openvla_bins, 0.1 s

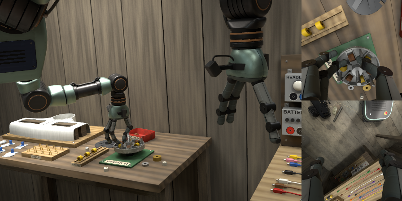R 185 47 695, 7 98 21, -39 -16 91, 126, tips 0 -75 146, 12 74 147, -12 74 147. L -125 157 1493, 3 97 24, 81 -16 57, 32, tips 0 19 145, 12 -41 146, -12 -18 146. Base. Camera 1323, -7 -98 -21

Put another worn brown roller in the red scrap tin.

128 128 128 128 128 128 255 128 128 128 128 128 128 128 128 128 128 130 129 128 128 128 64 128 128 128 128 128 128 128 128 128 128 128 128
